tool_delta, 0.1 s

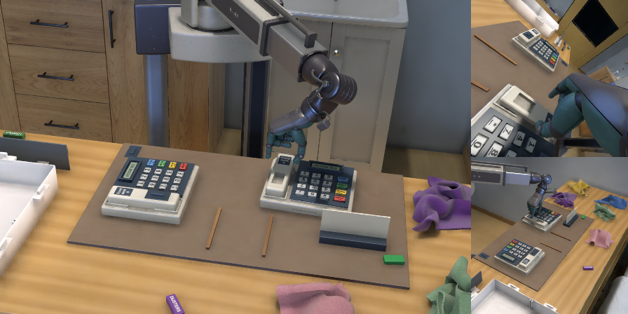R 143 921 1433, -1 100 1, -97 -1 24, 31, tips 15 13 122, 15 82 123, 6 36 87, -9 32 78, -19 32 70. Base. Camera 1025, 2 54 84, 100 -3 0

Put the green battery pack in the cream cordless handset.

R500501500500500500501t500500500i500500500m500500500r500500499l501501500 B500503500
